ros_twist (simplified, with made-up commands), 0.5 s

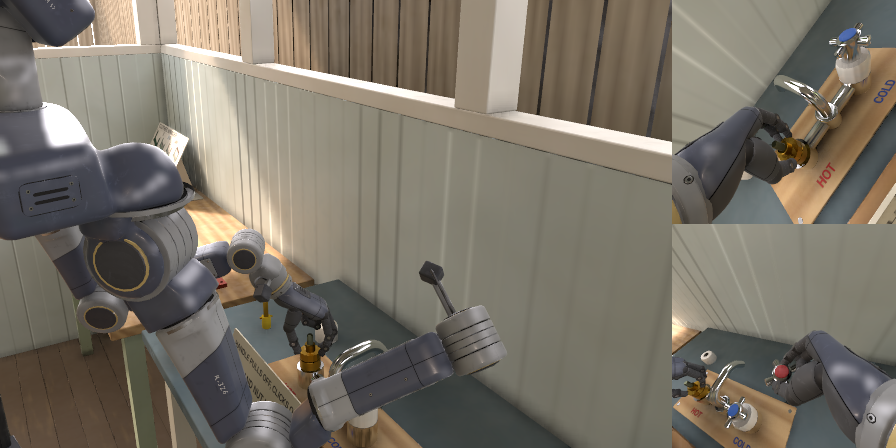R 480 -347 220, 8 71 -70, 99 -11 0, 12, tips 14 28 124, 15 64 125, 6 45 62, -10 43 55, -22 42 51. L 468 -49 93, 0 0 -100, -81 59 0, 31, tips 15 -24 124, 26 -70 125, 5 -71 125, -10 -43 56, -22 -42 51. Base. Camera -197 -841 740, 64 69 -35, 73 -68 0

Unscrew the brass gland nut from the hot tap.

right_twist: {linear: {x: 0.001, y: -0.001, z: 0.000}, angular: {x: 0.00, y: 0.00, z: 0.00}}
right_gripper: {position: 0.000}
right_thumb: {thumb_x: 0.000, thumb_y: 0.000, thumb_z: 0.000}
right_index: {index_x: 0.000, index_y: 0.000, index_z: 0.000}
right_middle: {middle_x: 0.000, middle_y: 0.000, middle_z: 0.000}
right_ring: {ring_x: 0.000, ring_y: 0.000, ring_z: 0.000}
right_little: {little_x: 0.000, little_y: 0.000, little_z: 0.000}
left_twist: {linear: {x: -0.001, y: 0.000, z: 0.001}, angular: {x: 0.00, y: -0.01, z: 1.58}}
left_gripper: {position: 0.018}
left_thumb: {thumb_x: -0.009, thumb_y: 0.069, thumb_z: 0.031}
left_index: {index_x: 0.008, index_y: -0.038, index_z: 0.013}
left_middle: {middle_x: 0.000, middle_y: -0.036, middle_z: 0.015}
left_ring: {ring_x: 0.000, ring_y: 0.000, ring_z: 0.000}
left_little: {little_x: 0.000, little_y: 0.000, little_z: 0.000}
cmd_vel: {linear: {x: 0.000, y: 0.000}, angular: {z: 0.000}}
